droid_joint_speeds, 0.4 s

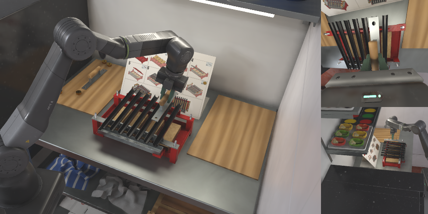R joints 47 45 51 9 89 -33, 447 -464 216, 5 17 -98, -25 -95 -18, 21. Torso joints 470. Base. Camera -566 -554 982, 78 8 -62, 15 -99 6

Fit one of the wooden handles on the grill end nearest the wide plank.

[0.28, 0.30, -0.36, -0.02, 0.10, -0.24, 1.00, 0.000, 0.000, 0.000, 0.000]
